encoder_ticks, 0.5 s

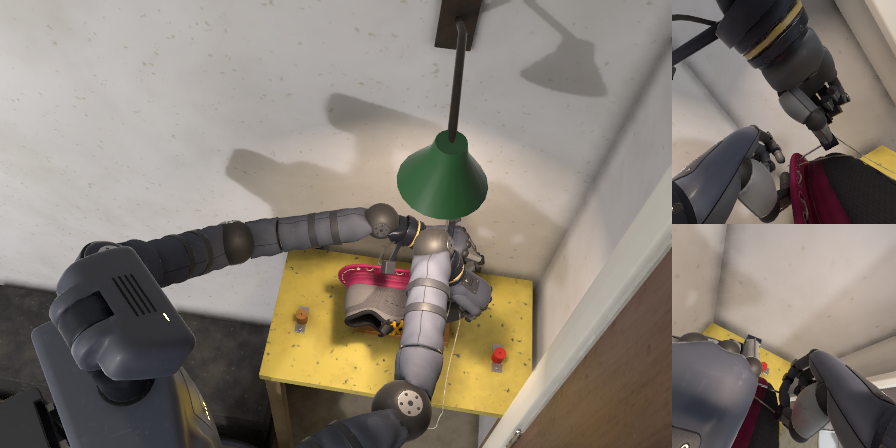R joints 81 -1 -81 49 46 -95 98, 679 -28 217, -6 8 -100, 65 -76 -10, 0, tips 17 40 107, 20 51 108, 7 44 69, -10 41 61, -22 40 56. L joints 49 17 -39 69 63 -35 -22, 733 31 217, 39 -39 -83, -65 53 -55, 5, tips 17 -32 106, 18 -62 108, 7 -43 74, -10 -40 66, -21 -39 59. Torso joints 769. Base. Camera 119 -448 1487, 28 47 -83, 87 -50 1
2968,2034,1127,2611,2569,964,3161,0,17,40,107,20,51,108,7,44,69,-10,41,61,-22,40,56,2609,2236,1602,2828,2768,1654,1801,5,17,-32,106,18,-62,108,7,-43,74,-10,-40,66,-21,-39,59,769,0,0,2048

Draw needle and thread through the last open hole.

3000,1954,1071,2464,2622,1022,3131,0,19,44,105,21,46,105,7,44,69,-10,41,61,-21,40,56,2609,2236,1602,2827,2769,1655,1801,5,17,-32,106,18,-62,108,6,-43,74,-10,-40,66,-21,-39,59,769,0,0,2048
